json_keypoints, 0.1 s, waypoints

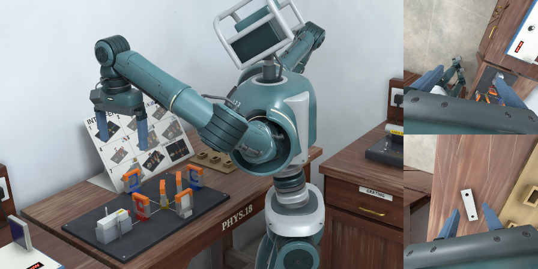R 22 -514 884, 0 0 -100, 100 -10 0, 48. L 360 378 1329, 0 1 -100, 89 -46 0, 110. Base. Camera 5 1537 1824, 14 -91 -38, -99 -12 -7
{"right": {"points": [22.3, -514.6, 1003.9, -11.7, -510.7, 883.9, 56.2, -517.4, 883.8]}, "left": {"points": [359.8, 376.8, 1449.0, 417.8, 347.9, 1328.9, 302.6, 408.1, 1329.1]}, "base": [0.0, 0.0, 0.000]}

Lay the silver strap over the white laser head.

{"right": {"points": [22.4, -514.6, 993.9, -6.7, -511.2, 873.9, 51.2, -516.9, 873.8]}, "left": {"points": [359.8, 376.5, 1449.7, 417.9, 348.0, 1329.6, 302.8, 408.4, 1329.8]}, "base": [0.3, -0.1, 0.000]}
